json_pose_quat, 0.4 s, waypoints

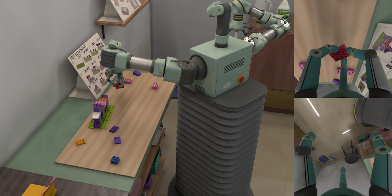R 261 -429 238, 0 0 -100, 37 93 0, 142, tips 0 -82 147, 71 41 147, -71 41 147. L 538 290 85, 0 -1 -100, 36 93 -1, 26, tips 0 18 143, 21 -9 145, -20 -9 145. Base. Camera -963 1225 1056, 68 -52 -52, -62 -78 -3
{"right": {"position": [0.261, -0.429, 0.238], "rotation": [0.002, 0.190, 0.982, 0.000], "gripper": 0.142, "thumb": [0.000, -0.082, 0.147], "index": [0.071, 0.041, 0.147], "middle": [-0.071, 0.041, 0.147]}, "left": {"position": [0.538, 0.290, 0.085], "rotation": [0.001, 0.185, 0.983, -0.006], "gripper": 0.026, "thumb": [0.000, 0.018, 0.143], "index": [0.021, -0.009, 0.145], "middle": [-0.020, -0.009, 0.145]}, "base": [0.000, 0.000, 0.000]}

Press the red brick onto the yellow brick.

{"left": {"position": [0.505, 0.346, 0.116], "rotation": [-0.007, 0.509, 0.861, -0.011], "gripper": 0.011, "thumb": [0.000, 0.000, 0.134], "index": [-0.011, 0.005, 0.125], "middle": [0.011, 0.005, 0.124]}}
